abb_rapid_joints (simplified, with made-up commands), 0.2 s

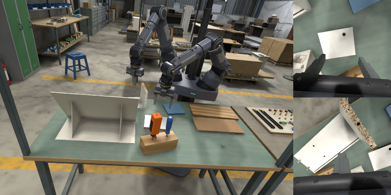R joints -7 22 -28 109 -12 46 -10, 409 -331 181, 0 1 -100, 0 100 1, 0. L joints -35 64 -5 65 -14 64 44, 521 -89 157, -1 1 -100, -8 100 1, 84. Torso joints 591. Base. Camera 1377 88 682, -83 -27 -49, -37 92 11
T_ROB_R: MoveAbsJ [-7.5,21.9,-27.7,108.7,-12.2,45.9,-10.0], v10, fine, tool0;
T_ROB_R: g_MoveTo 0.0;
T_ROB_L: MoveAbsJ [-35.3,63.5,-5.4,65.1,-13.5,63.5,44.2], v10, fine, tool0;
T_ROB_L: g_MoveTo 83.8;
Set_torso [590.5];
Set_base [0.0,0.0,0.0];

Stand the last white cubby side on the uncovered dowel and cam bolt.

T_ROB_L: MoveAbsJ [-34.8,68.4,-5.7,65.0,-14.0,58.2,44.7], v300, fine, tool0;
